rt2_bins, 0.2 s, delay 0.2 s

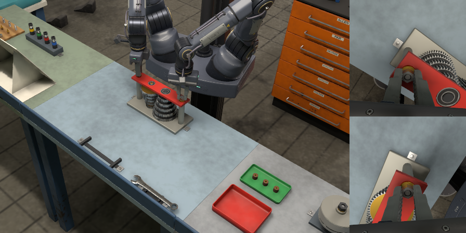R 324 -151 161, -1 0 -100, -96 -29 1, 16. L 382 82 162, 0 0 -100, 28 -96 0, 16. Base. Camera 1572 600 1246, -67 -31 -68, -44 90 3

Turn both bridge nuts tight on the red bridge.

0 128 128 128 128 128 126 183 128 128 128 128 128 126 183 128 128 128
